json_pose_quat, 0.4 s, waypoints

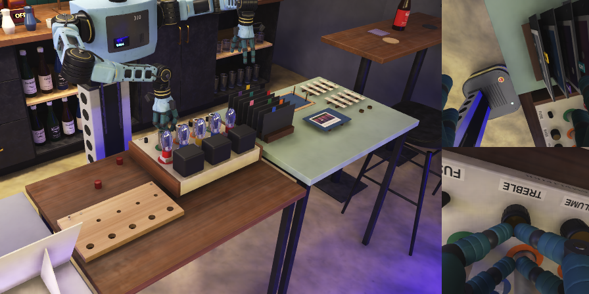R 402 -39 113, 13 3 -99, -18 98 0, 0, tips 19 -10 129, 19 7 128, -19 8 129, -19 -8 129. L 372 400 305, 0 0 -100, 93 -37 0, 112, tips 19 66 131, 19 -66 131, -19 -66 131, -19 66 131. Base. Camera 1516 -935 952, -57 62 -54, 71 71 7
{"right": {"position": [0.402, -0.039, 0.113], "rotation": [0.068, -0.092, 0.993, 0.007], "gripper": 0.000, "thumb": [0.019, -0.010, 0.129], "index": [0.019, 0.007, 0.128], "middle": [-0.019, 0.008, 0.129], "ring": [-0.019, -0.008, 0.129]}, "left": {"position": [0.372, 0.400, 0.305], "rotation": [0.000, 0.829, 0.559, -0.001], "gripper": 0.112, "thumb": [0.019, 0.066, 0.131], "index": [0.019, -0.066, 0.131], "middle": [-0.019, -0.066, 0.131], "ring": [-0.019, 0.066, 0.131]}, "base": [0.000, 0.000, 0.000]}

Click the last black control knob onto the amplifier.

{"right": {"position": [0.403, -0.039, 0.100], "thumb": [0.019, 0.013, 0.116], "index": [0.019, -0.025, 0.105], "middle": [-0.019, -0.025, 0.104], "ring": [-0.019, 0.024, 0.105]}, "left": {"rotation": [-0.001, 0.829, 0.559, -0.001]}}
